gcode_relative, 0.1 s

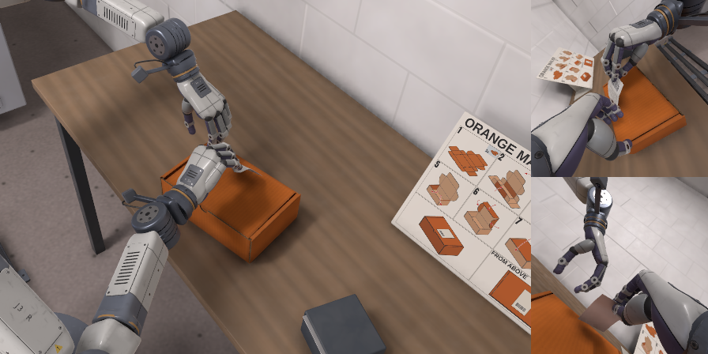R 564 -44 996, 77 39 -50, 37 38 85, 0, tips 15 41 124, 20 51 126, 4 52 124, -12 45 121, -27 49 109. L 554 73 967, 0 0 -100, -47 88 0, 44, tips 15 -17 124, 21 -76 126, 4 -77 125, -12 -77 122, -27 -79 109. Base. Camera 274 -779 1798, 32 60 -73, 91 -40 7

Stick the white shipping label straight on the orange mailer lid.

T1 G91 G1 X2.0 Y1.0 Z-3.1 A2.2 B1.3 C-1.0 S0.0
T2 G91 G1 X0.0 Y0.0 Z0.0 A0.0 B0.0 C0.0 S44.1
